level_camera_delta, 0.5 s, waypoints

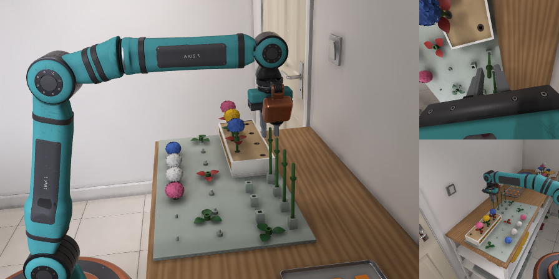R 138 428 1045, 0 100 0, 100 0 10, 23. Camera 595, -3 39 92, 100 7 0

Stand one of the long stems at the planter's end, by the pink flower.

R500479500500500500481
